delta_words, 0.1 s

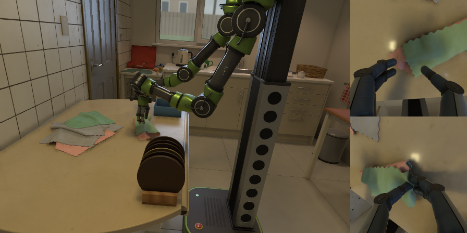R -195 527 1342, 6 88 -48, -10 48 87, 0, tips 0 -1 145, 12 8 148, -12 16 143. L -146 463 1122, 0 100 0, 24 0 97, 50, tips 0 34 145, 12 -33 146, -12 -33 146. Base. Camera 1342, 2 36 93, 100 -6 0

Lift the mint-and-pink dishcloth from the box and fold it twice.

R right 1 up 12 near 2 tipaway 2t500521486i500476488m500496499 L right 0 open 1t500500500i500500500m500500500
